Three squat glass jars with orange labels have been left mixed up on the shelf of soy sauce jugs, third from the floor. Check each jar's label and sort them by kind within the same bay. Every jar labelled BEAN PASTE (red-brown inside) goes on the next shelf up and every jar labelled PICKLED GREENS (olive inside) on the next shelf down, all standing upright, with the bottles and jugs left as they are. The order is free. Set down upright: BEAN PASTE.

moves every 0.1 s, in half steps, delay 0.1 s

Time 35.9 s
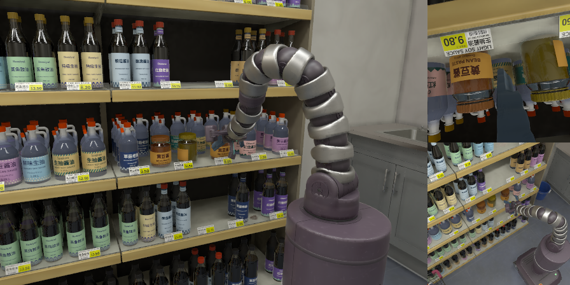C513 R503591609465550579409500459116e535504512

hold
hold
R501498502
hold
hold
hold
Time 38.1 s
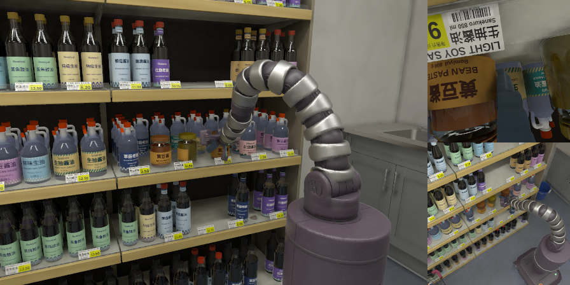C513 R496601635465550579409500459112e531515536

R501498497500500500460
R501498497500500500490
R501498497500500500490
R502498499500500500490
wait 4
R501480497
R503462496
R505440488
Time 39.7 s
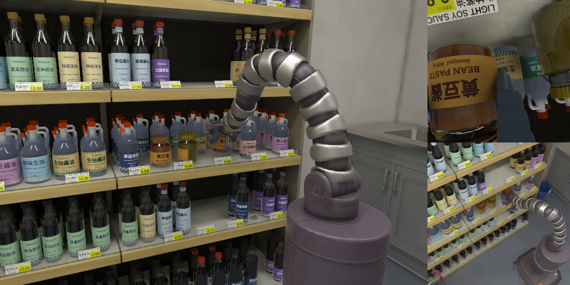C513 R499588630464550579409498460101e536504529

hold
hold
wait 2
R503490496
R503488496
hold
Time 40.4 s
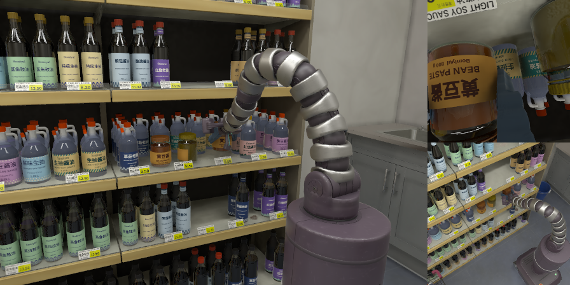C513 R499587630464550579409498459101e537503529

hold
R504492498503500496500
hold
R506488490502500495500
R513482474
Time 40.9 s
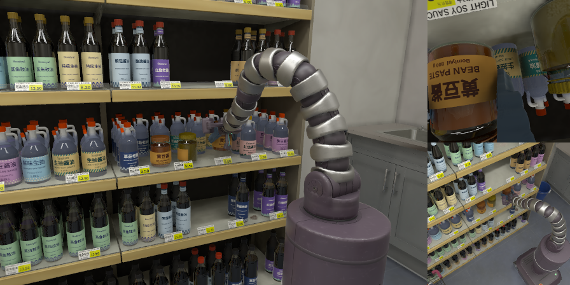C513 R499587630464550579409499459101e536503529

R524472453503500496500
R536462432e527466444
R539446422e536454428
R536436419e538452415
R530422422e540452407
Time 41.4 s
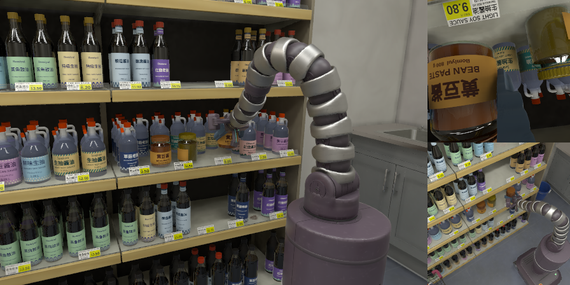C513 R506578614465550579408500460101e542496515

R528416426503500496500
R525410434503502496500
R518402442
R509390458
R505388472504500498500
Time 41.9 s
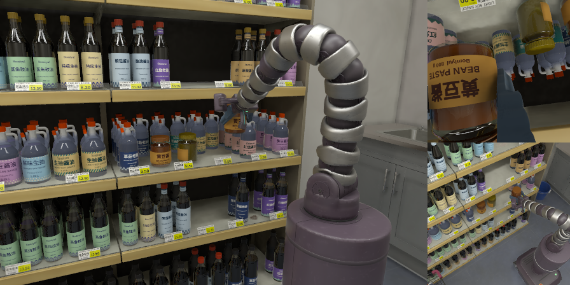C513 R512556595467551579408500461101e555483489

R499382482
R494378489
R494380494505500497500
R495378496
R492378498506500499500
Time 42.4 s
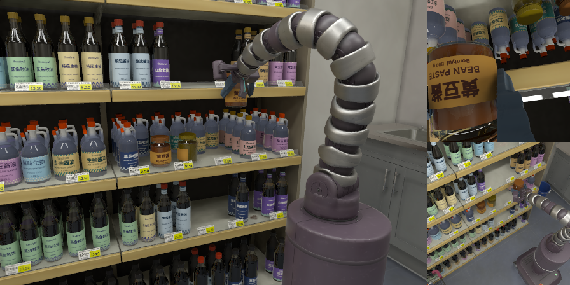C513 R511526592468551580407500463101e563472478

R492378498504500500500
R484388513
R476400540506500499500e479476541
R467428568e466486567
R462462589e459498588
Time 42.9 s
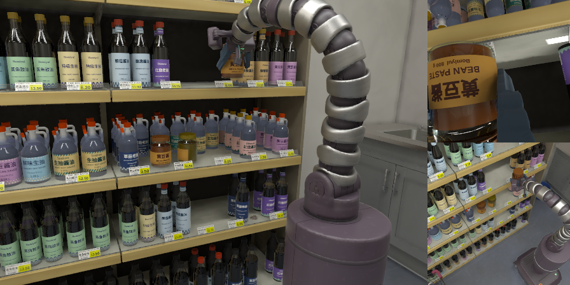C513 R506498597470552580406500465101e563463482

R463486595e462508594
R464494593e462516589
R467498589e461520592
R468500588e464524593
R471512577e469528576
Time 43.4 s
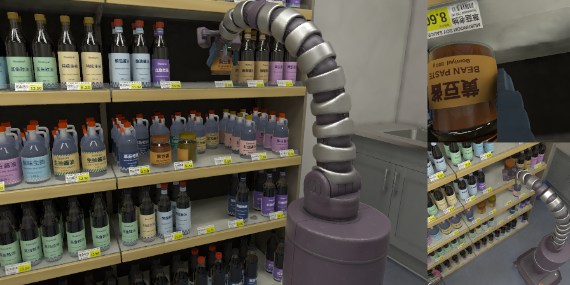C513 R495498623469551580407500464101e553465509

R482532555e475528550
R491540530e481524524
R500544512e485518510
R501532502e489512504
R504524495e491508500
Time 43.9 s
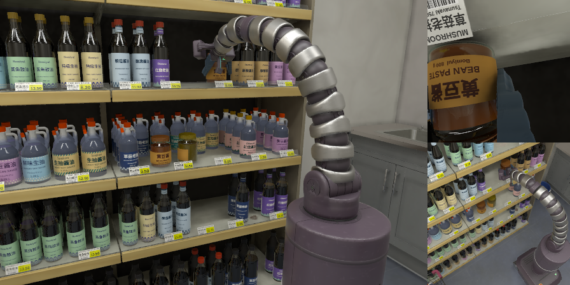C513 R491509635468550581407499464101e548472521

R503508496e491506500
Re495502503
hold
hold
R504500498500500500513
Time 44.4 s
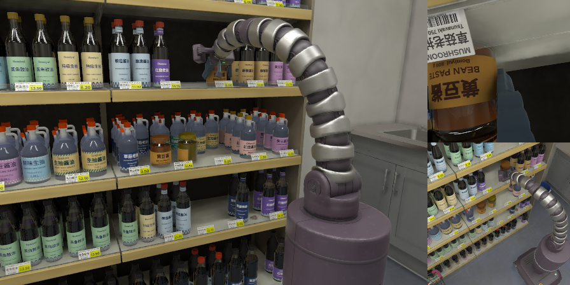C513 R491511635469550581407500464101e547473521

hold
hold
hold
hold
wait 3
R501490486
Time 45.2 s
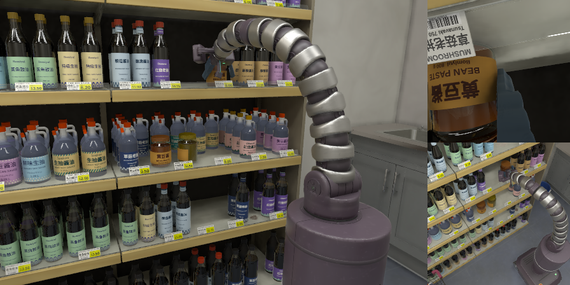C513 R491512635469550581407500464114e547473521

R503480469
R514466447
R527460428
R534458416e525474420
R535464410
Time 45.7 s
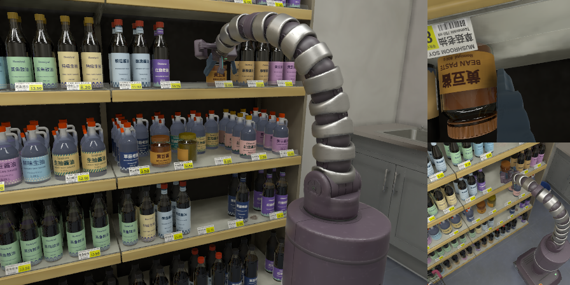C513 R494506624469549581407500464114e550469510

R537478405
R534490404497500499500
R530510404496498497500
R521530409497496499500
R506558428497492499500
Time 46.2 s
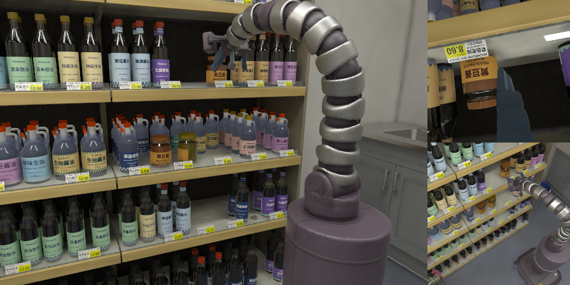C513 R502503599467549581407500463114e560465485

R490580448496488497500
R479590466496484497500
R474592478497484499500
R473598485497484499500
R472598486497484499500
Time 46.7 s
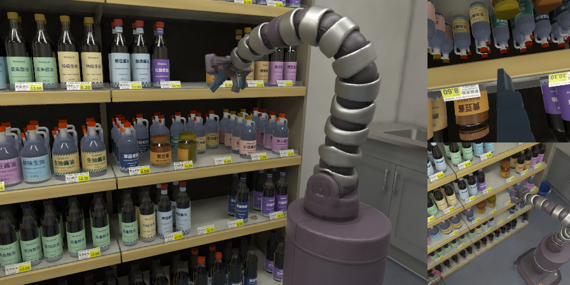C513 R499525586459549577412500452114e563471478

R470594487498484501500
R470596491497486499500
R468594499497488499500
R464596506498488501500
R462590514500490500500
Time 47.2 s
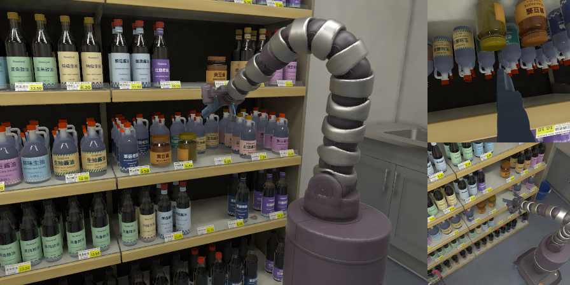C513 R490552584449550570419500441114e557479488

R460588519500492500500e449544569
R460590522498492501500e447548574
R463590525498492501500e445554571
R464580522501494502500e450554564
R469570519501494502500e457550555
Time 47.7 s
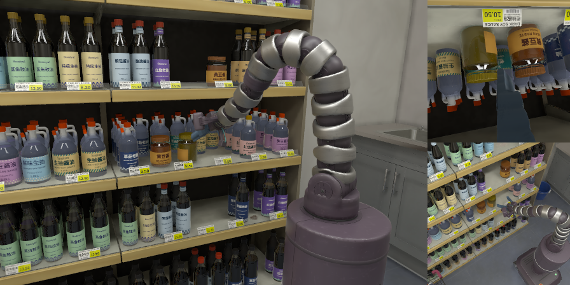C513 R479578589444550566424500435114e542492505

R478552514e469538540
R487530509
R496514505500498500500
hold
hold
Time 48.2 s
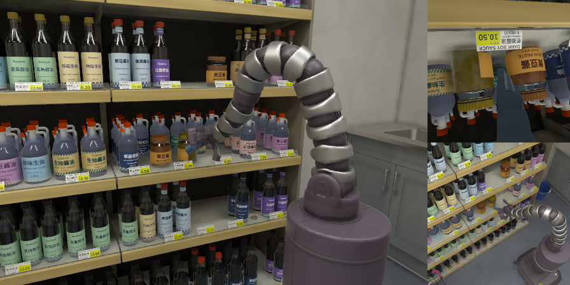C513 R473591593442550565426500433114e534501514

R502496499
R501498502
R496500514
R491504530
R481508545
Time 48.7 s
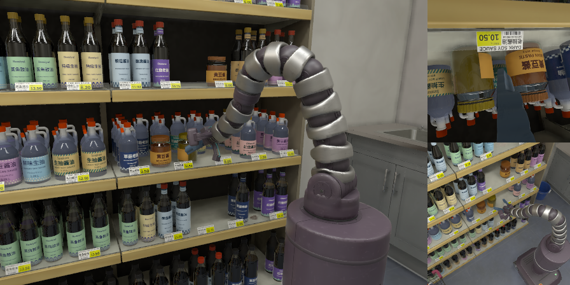C513 R473591594442550564426500433114e534502515

R471512552
R466522550
R462522548
R464520542
R467518539
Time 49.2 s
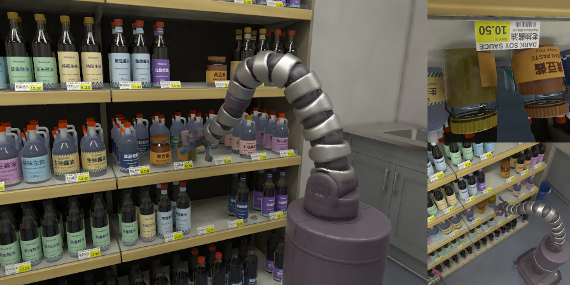C513 R464597608442550564426500433114e528509527

R476510531
R486506521
R497500511
hold
hold
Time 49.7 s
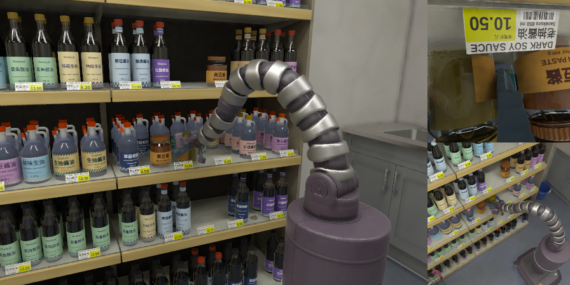C513 R458600616442550564426500433114e524514534

R502496499500500500460
R502496499500500500460
R502496499500500500460
R501496497500500500460
R502498499498500501490
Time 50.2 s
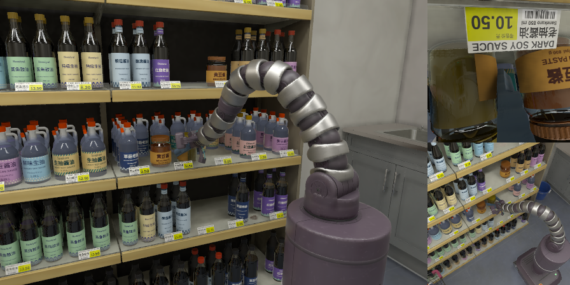C513 R458600616442550564426500433101e524514534

R502498499498500501490
R502498499500500500490
hold
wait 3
R502480499
R504462495
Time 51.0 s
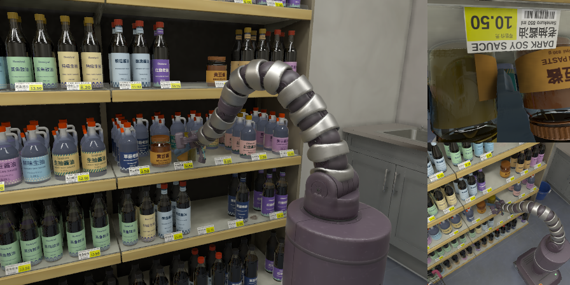C513 R458600616442550564426500433101e524514534

R509438491
R517426481
R519440481
R516456484
R510476492
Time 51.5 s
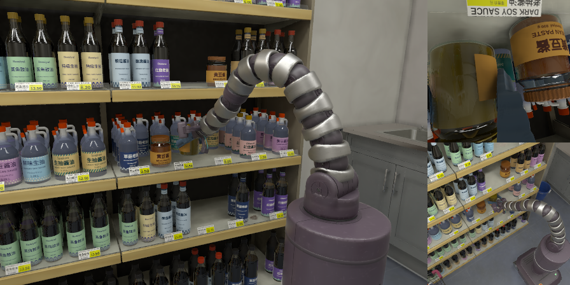C513 R461588612442551564426499433100e530504530

hold
hold
hold
R510488481502506499500
R520486462502514499500
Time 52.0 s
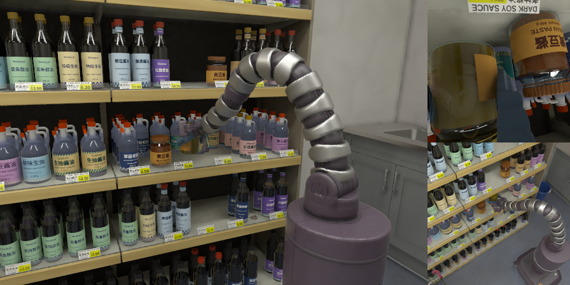C513 R462587611442550564425498433100e531503529

R533482439504520498500e461502387
R547482424503522496500e466506366
R561484416503522496500e480510358
R572490420503522496500e493514367
R573512428501518497500e496528388
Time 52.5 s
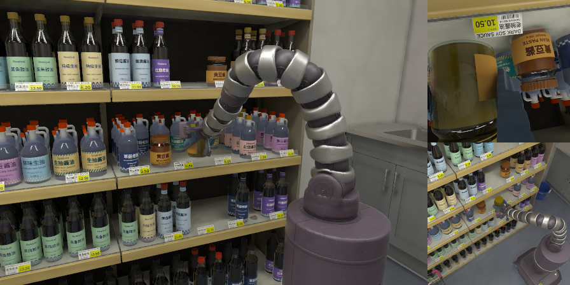C513 R474585592455550574414499449100e525503499

R571540443500518496500e486548412
R553568471501516497500
R533590493500514496500
R523606505497514495500
R522602506500510496500
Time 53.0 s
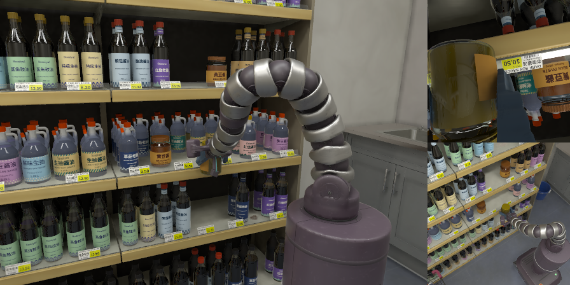C513 R487604584467550580407498462100e519517481

R525598504500508496500
R528600505497506495500e460582522
R531602506
R532598508
R532596512
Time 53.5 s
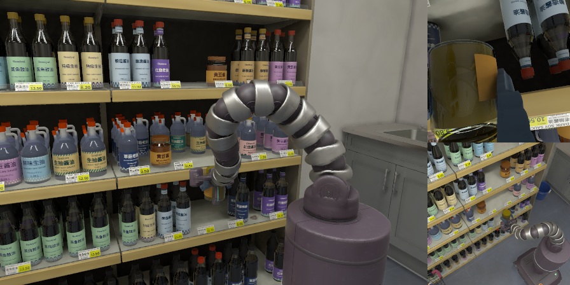C513 R492634586470551581406498467100e507543488

R528598519499498494500
R515592535500494496500
R503584551500492496500
R490570565500490496500e519548606
R483560573500486496500e531530636
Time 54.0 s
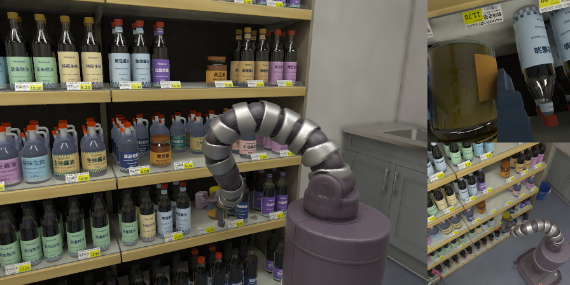C513 R495661597466551579408498462100e504568506

R474542582500484496500e544520635
R471528584501482497500e556516624
R469516585503480496500
R475516580503480496500
R481526561504482498500
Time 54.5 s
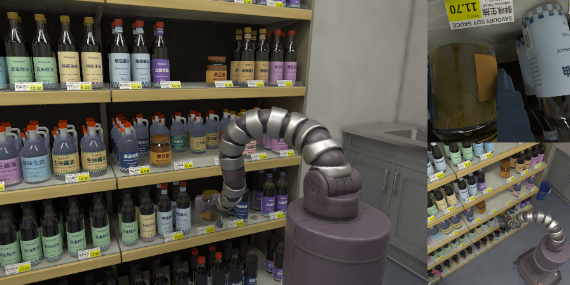C513 R486674620454551573415498447100e518577542

R490536540505488497500
R497540520
R502534508
R503522501
R504512498
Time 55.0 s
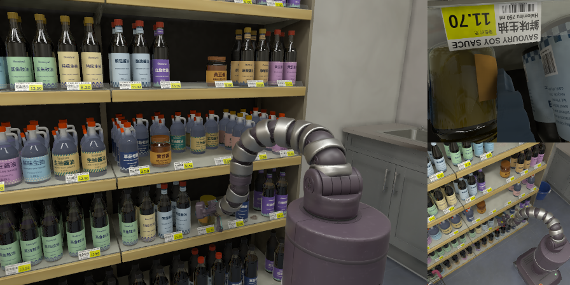C513 R483686628449550570419498442100e531588560

R504504498
hold
hold
R502504499498498501514
hold
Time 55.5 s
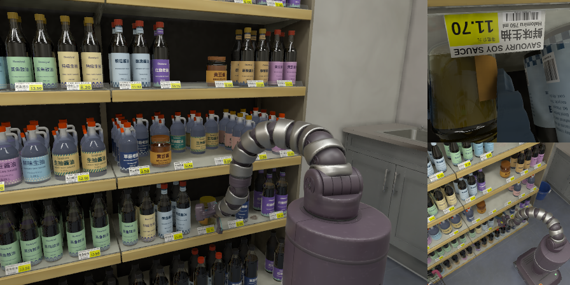C513 R483687628450550571419501441100e531590561

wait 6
R502498499
hold
hold
hold
R503488485
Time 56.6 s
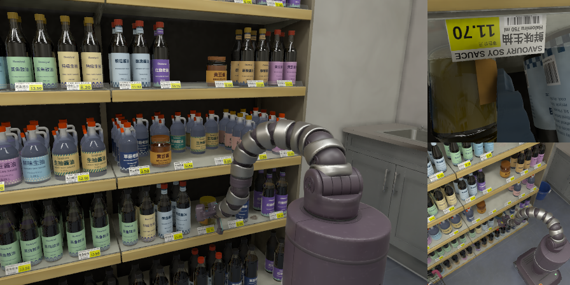C513 R483688628449550570419500441115e532591561

R510478467
R526468452
R536458441500502500500
R540450431496506497500
R528436430494510494500
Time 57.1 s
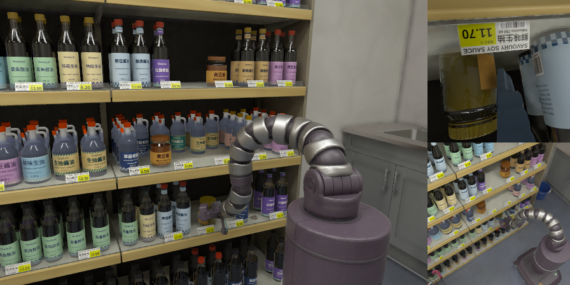C513 R489682618449551569419500441115e527585551

R511424432494512494500
R498414437494512494500
R495410437494510494500
R497414436494508494500
R492412439495504496500
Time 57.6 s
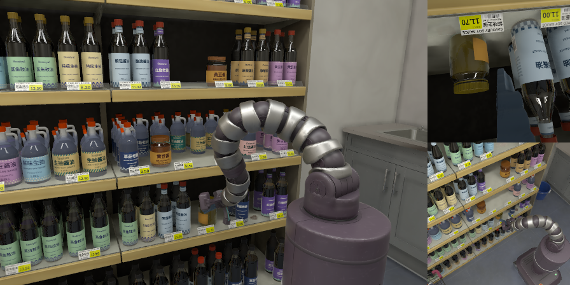C513 R492663599457558569415499447115e511566520

R481408444496502497500
R473406451498500496500
R461406458499496498500
R455404463500494500500
R450406468501492502500e521412463
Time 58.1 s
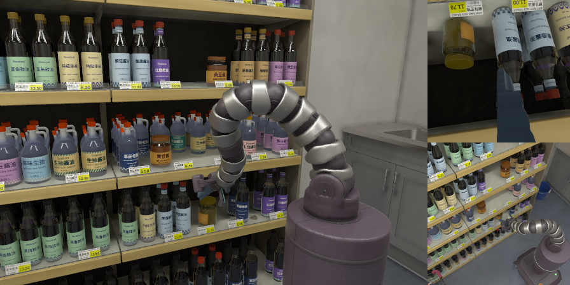C513 R487639584458562567415500447115e510541500

R449404469503490501500e524416469
R453404469504488503500
R454404466505486504500
R457404467505486504500
R457404467505484504500
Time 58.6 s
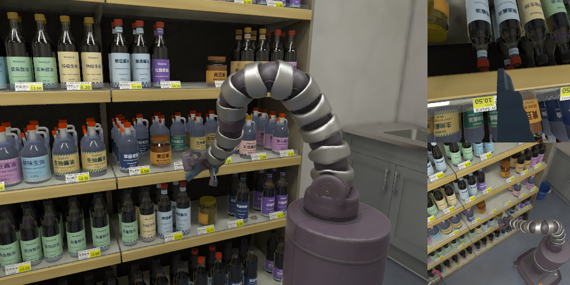C513 R474614575451560563421500439115e517519491

R455406468506484506500
R447420486506484506500
R433436507506484506500
R430464531506486506500
R435488544507486508500
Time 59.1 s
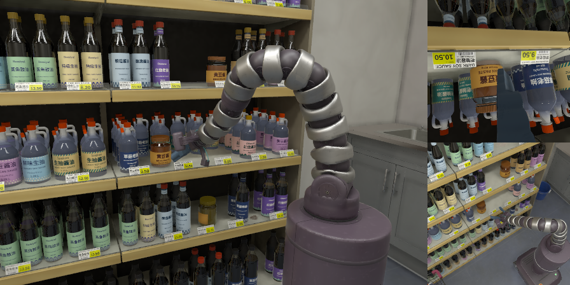C513 R459592571440555558430500428115e524504490

R456504540504488507500
R471500527504492507500
R489498513503496505500
hold
hold
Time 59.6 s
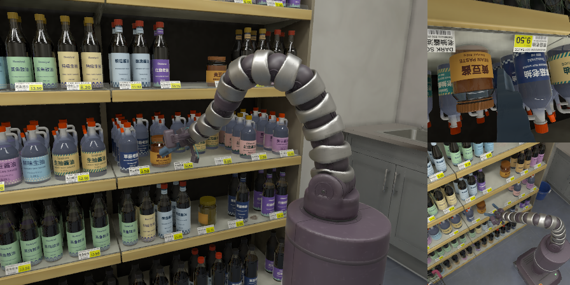C513 R446591579433550555437500422115e520507502

hold
hold
hold
R498502513
R489506529
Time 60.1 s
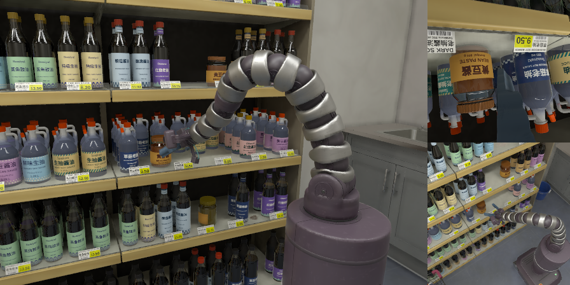C513 R447591579433550555437500422115e520507502

R476512540
R467512543
R459518543
R455520538
R455516534501498502500
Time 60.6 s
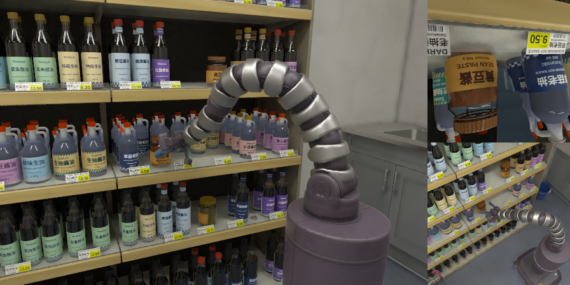C513 R438597591433551555437500423115e515513513

R462516530
R473508526
R483500519
R491498509
hold
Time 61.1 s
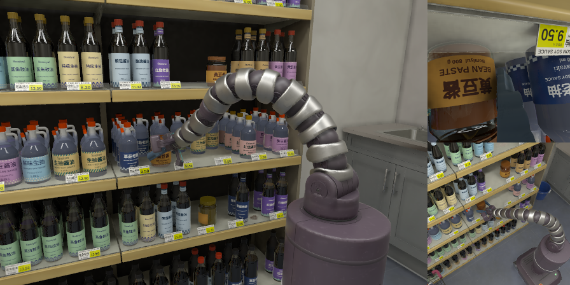C513 R429601599433550554437500422115e510520522

hold
R502496499500500500460
R502496499500500500460
R502496499500500500460
R504496498500500500460
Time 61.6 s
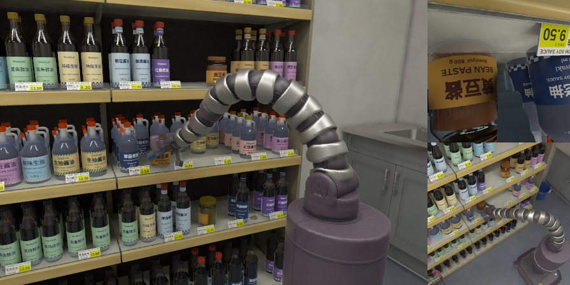C513 R429601599433550554437500422102e510520522

R504496498500500500490
R502496499500500500490
R502496499501500502490
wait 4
R504480498
R505462497500500500500
R511438492
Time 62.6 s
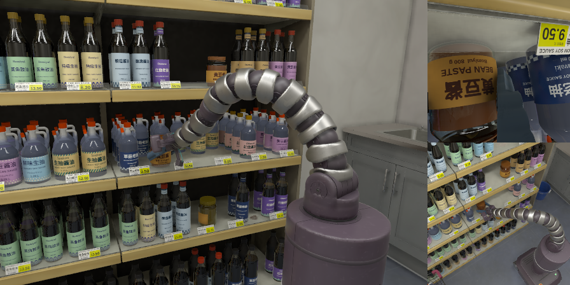C513 R430600599432550554437499422102e510520522

R519426485
R523438483
R517454486
R510474492
hold
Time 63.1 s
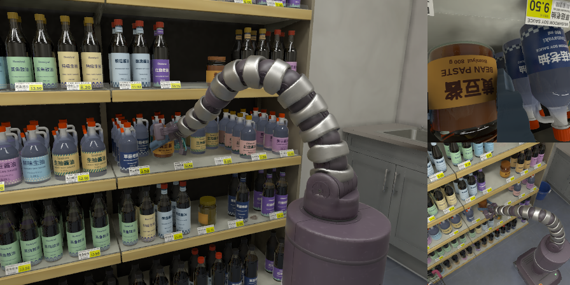C513 R434587595432550554437498422102e516508519

hold
hold
hold
R506490499505500497500
R512488493
R524482482
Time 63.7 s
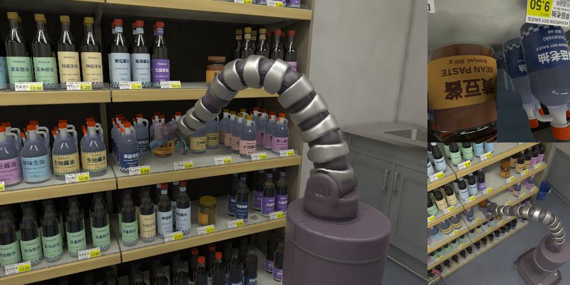C513 R434587595432550554437499422102e516508519

R543472470
R560462456e539458463
R570452448e551450456
R576444447501502497500e557448446
R580438450500504496500e562444443
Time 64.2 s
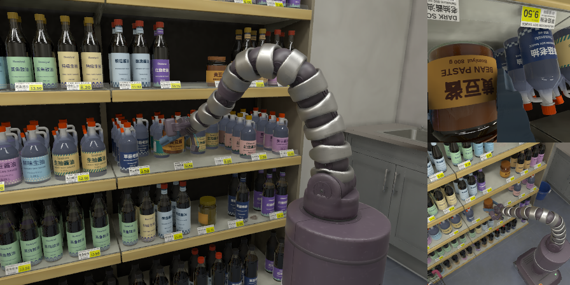C513 R448580585433550555437500422102e525500509

R574428453504506498500e566446441
R574426455504506498500e570448441
R570420457504506498500e575450441
R566414466503506496500e576450447
R555402475502508499500e572452452
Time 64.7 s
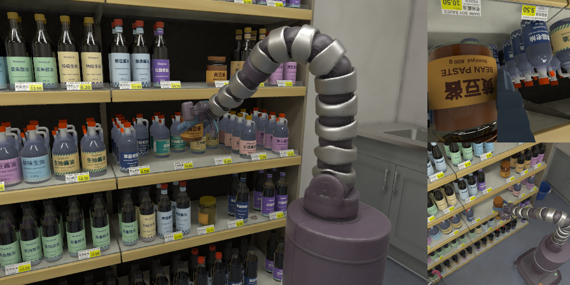C513 R469562572437550559431500427102e545485492

R542392489504510498500
R529388498504508498500
R522382506504510500500e541458484
R518380508505510502500e534462486
R517380511505510502500e523468483
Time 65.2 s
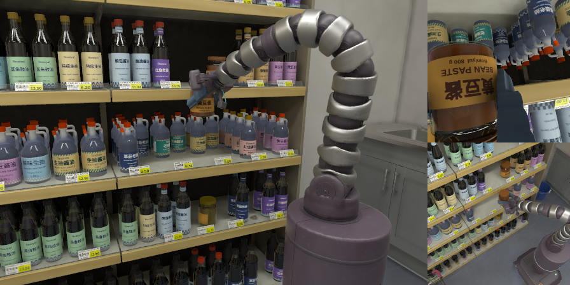C513 R478534571444552565424500435102e562472483

R516382509504510500500e515468485
R514382513507510501500e507470492
R512386518506510499500e500472500
R500398534506510499500e484478520
R480414559507506501500e463486545
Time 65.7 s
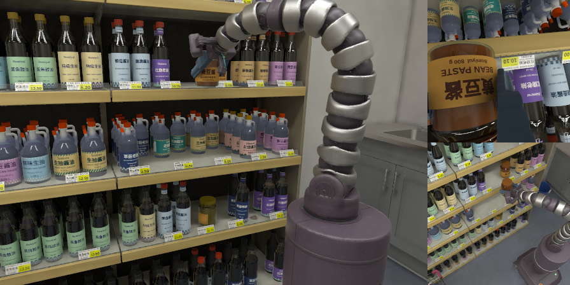C513 R481505575451552570418500443102e566463482

R464442581505504502500e450496566
R454470591e442508577
R450488589e439518576
R449496582e440524574
R452498579506500499500e440526574
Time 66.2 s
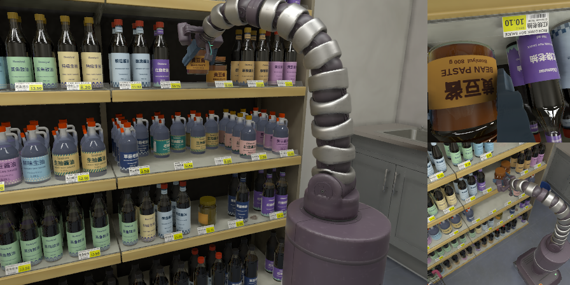C513 R470497598453551572416499445102e553463501

R449496578e437532573
R458510564e447532561
R472534545e464530538
R487540526e477522517
R497540511e488516507
